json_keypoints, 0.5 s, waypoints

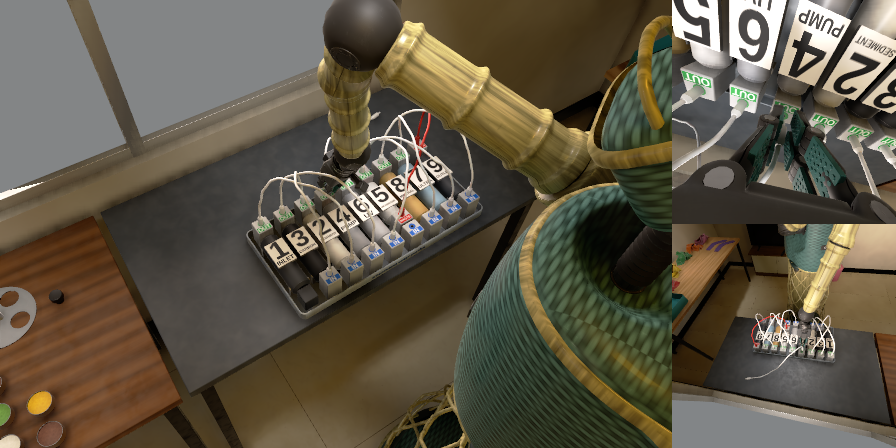R 710 -255 136, 37 -10 -92, 28 96 1, 12. Base. Camera 138 497 1295, 34 -47 -82, -80 -61 2
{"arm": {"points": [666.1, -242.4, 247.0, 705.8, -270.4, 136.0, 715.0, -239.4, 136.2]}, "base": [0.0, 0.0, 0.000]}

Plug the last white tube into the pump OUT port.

{"arm": {"points": [666.9, -246.8, 238.9, 708.4, -268.9, 128.1, 714.1, -249.7, 128.2]}}
